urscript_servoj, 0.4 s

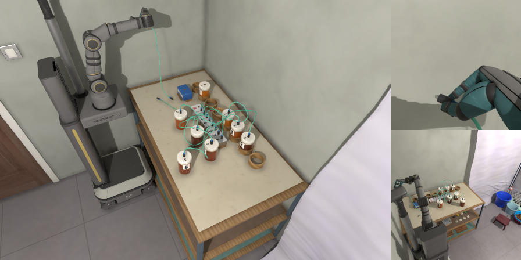R joints -3 2 -7 84 -102 -84 125, 426 181 555, -15 72 -67, 53 64 56, 4, tips 16 26 105, 13 47 107, 5 38 53. Torso joints 567. Base. Camera 58 -1353 1187, 30 61 -73, 90 -43 0
servoj([-0.0496, 0.0345, -0.1281, 1.4600, -1.7772, -1.4656, 2.1806])
rq_move(243)
set_thumb([0.016, 0.026, 0.105])
set_index([0.013, 0.047, 0.107])
set_middle([0.005, 0.038, 0.053])
set_torso([0.567])
set_base([0.000, 0.000, 0.0000])

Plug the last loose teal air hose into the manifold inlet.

servoj([-0.0515, 0.0734, -0.1213, 1.2966, -1.7475, -1.5298, 2.2636])
rq_move(255)
set_thumb([0.016, 0.039, 0.101])
set_index([0.015, 0.034, 0.102])
set_middle([0.005, 0.037, 0.053])
